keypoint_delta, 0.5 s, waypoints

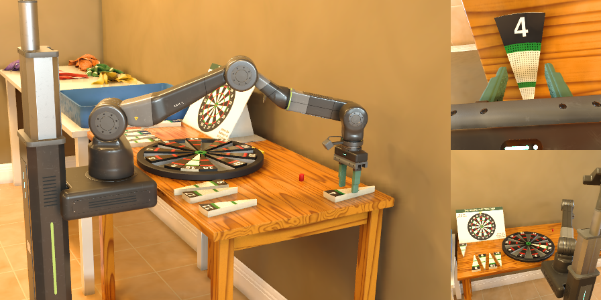R 400 665 1934, 0 100 0, -46 0 89, 54. Base. Camera 700, 1 28 96, 100 -2 0

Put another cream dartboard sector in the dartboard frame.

R500507500 B500499500
